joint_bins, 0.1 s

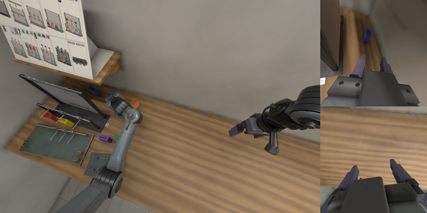R joints -34 127 24 125 -60 16 148, 391 -349 248, 0 0 -100, 0 -100 0, 94. L joints 18 -5 -13 86 69 -35 0, 614 343 132, 60 64 -49, 79 -56 24, 44. Torso joints 453. Head 4 62. Camera 224 4 768, 47 3 -88, 7 -100 0

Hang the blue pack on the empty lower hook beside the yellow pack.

128 128 128 128 128 128 128 255 142 132 132 105 126 123 125 119 128 128 128
